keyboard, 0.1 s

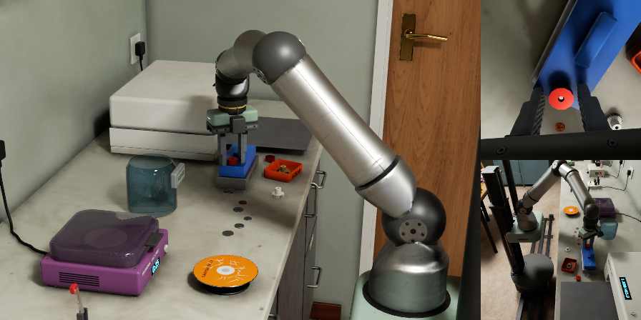R -13 682 1753, 0 100 0, 93 0 36, 35. Camera 752, 0 36 93, 100 -1 0

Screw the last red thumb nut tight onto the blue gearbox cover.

> r5 q2
